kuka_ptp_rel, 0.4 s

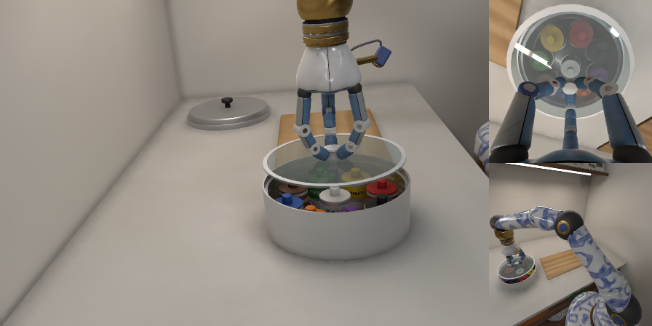R joints -23 41 20 67 -14 74 -48, 521 321 121, -1 0 -100, -1 100 0, 15, tips 0 -17 146, 13 8 146, -13 7 146. Torso joints 459. Base. Camera 547 1025 388, 13 -92 -37, -99 -10 -10

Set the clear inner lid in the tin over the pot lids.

PTP_REL {A1 -0.08, A2 -0.22, A3 -0.14, A4 1.74, A5 -0.27, A6 -1.85, A7 0.46}
GRIP(0.7)
SET_index({index_x 0.6, index_y -1.0, index_z 0.1})
SET_middle({middle_x -1.0, middle_y -1.1, middle_z 0.5})
